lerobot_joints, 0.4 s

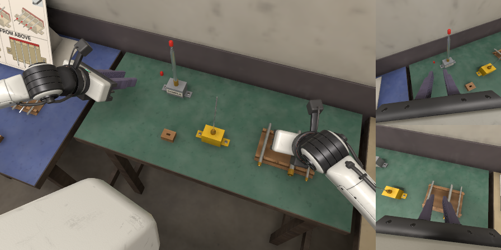R joints 112 56 -104 107 84 -67 50, 560 -246 94, 48 10 -87, 8 -99 -7, 27. L joints 129 56 -118 111 -97 51 -138, 586 215 173, 67 -22 -71, -31 -95 0, 32. Torso joints 204. Camera 174 -123 797, 45 18 -87, 31 -95 -4
{"right_j1.pos": 111.8, "right_j2.pos": 56.2, "right_j3.pos": -104.4, "right_j4.pos": 107.1, "right_j5.pos": 83.8, "right_j6.pos": -67.4, "right_j7.pos": 49.8, "right_grip.pos": 21, "left_j1.pos": 129.0, "left_j2.pos": 55.7, "left_j3.pos": -118.0, "left_j4.pos": 111.0, "left_j5.pos": -97.1, "left_j6.pos": 51.0, "left_j7.pos": -137.7, "left_grip.pos": 25, "t1.pos": 203.9}

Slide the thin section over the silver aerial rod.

{"right_j1.pos": 110.5, "right_j2.pos": 49.6, "right_j3.pos": -104.1, "right_j4.pos": 88.5, "right_j5.pos": 96.0, "right_j6.pos": -79.4, "right_j7.pos": 38.0, "right_grip.pos": 19, "left_j1.pos": 129.0, "left_j2.pos": 55.8, "left_j3.pos": -118.0, "left_j4.pos": 111.0, "left_j5.pos": -97.1, "left_j6.pos": 50.9, "left_j7.pos": -137.8, "left_grip.pos": 25, "t1.pos": 204.0}
